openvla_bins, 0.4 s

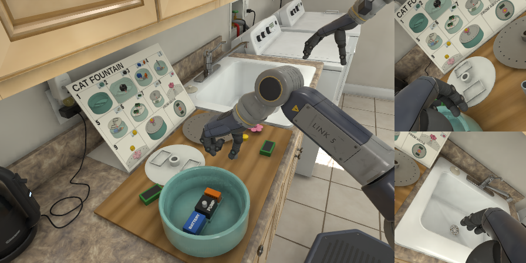R 415 -239 806, 6 81 58, -77 -33 55, 96, tips 15 -12 123, 21 106 124, 4 106 125, -13 107 122, -28 104 102. L 63 50 617, 5 81 58, 87 25 -42, 29, tips 15 -24 124, 24 -68 125, 6 -68 125, -10 -40 66, -21 -39 59. Base. Camera 1441, -6 -81 -58

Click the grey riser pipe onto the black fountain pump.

128 128 128 128 128 128 255 128 128 128 128 128 128 128 128 128 128 128 128 128 128 128 156 96 179 127 129 127 57 128 125 128 128 129 128 128 130 127 128 128 127 128 128 128 128 128 128
